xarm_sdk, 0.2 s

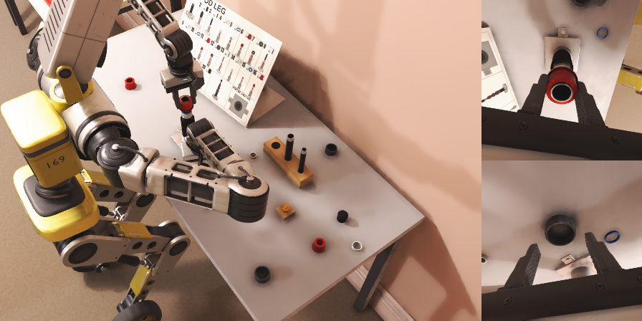R 297 -135 49, 11 26 -96, -92 38 0, 65. L 333 -2 175, 0 0 -100, -98 18 0, 38. Base. Camera -117 -929 1186, 35 51 -78, 82 -57 0
right.set_servo_cartesian([297.5, -135.5, 49.3, 179.9, 16.2, -112.6])
right.set_gripper_position(499)
left.set_servo_cartesian([332.6, -1.8, 175.0, -179.8, 0.2, -100.6])
left.set_gripper_position(292)
base.move(0.0, 0.0, 0.0)

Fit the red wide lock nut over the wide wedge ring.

left.set_servo_cartesian([332.6, -1.8, 158.0, -179.8, 0.2, -100.6])
left.set_gripper_position(0)
